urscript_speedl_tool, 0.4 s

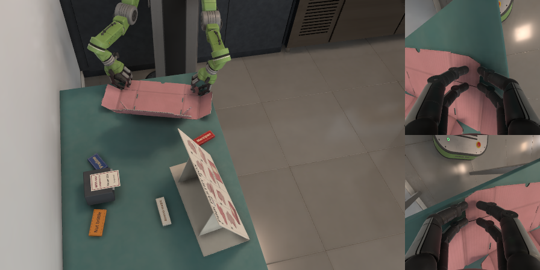R -331 1407 1368, 41 91 -3, 91 -41 -6, 14, tips 18 -15 147, 18 15 146, -18 14 147, -18 -17 147. L 33 1407 1342, -41 91 3, 91 41 -7, 14, tips 18 15 147, 18 -15 147, -18 -14 147, -18 17 147. Base. Camera 1428, 3 80 60, 100 -4 0

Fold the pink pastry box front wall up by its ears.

speedl(in_tool([-0.001, 0.000, -0.010, -0.43, 0.02, 0.01]), a=5) # right
rq_move(220) # right
set_thumb([0.000, 0.000, 0.000]) # right
set_index([0.000, 0.000, 0.000]) # right
set_middle([0.000, 0.000, 0.000]) # right
set_ring([0.000, 0.003, 0.000]) # right
speedl(in_tool([-0.001, 0.002, -0.009, 0.42, -0.02, 0.00]), a=5) # left
rq_move(221) # left
set_thumb([0.003, -0.005, -0.003]) # left
set_index([0.000, 0.000, 0.000]) # left
set_middle([0.000, 0.000, 0.000]) # left
set_ring([0.000, -0.008, -0.005]) # left
set_base([0.000, 0.000, 0.000])
